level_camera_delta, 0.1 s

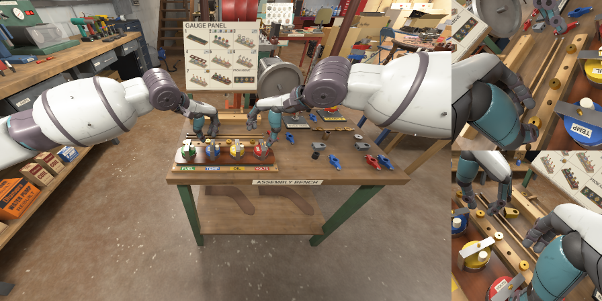R 122 349 461, -14 99 0, -47 -7 88, 78, tips 21 10 153, 34 107 155, 9 109 154. L -72 395 512, 3 100 5, -65 5 -76, 25, tips 21 -35 153, 34 -80 154, 9 -81 155. Base. Head 0 43. Camera 450, 0 68 73, 100 0 0

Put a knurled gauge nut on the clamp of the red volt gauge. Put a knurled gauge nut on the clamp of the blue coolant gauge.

R496500515503474497481t500511500i500490500m500489500 L500500500500500500499t500500500i500500500m500500500 B500500500
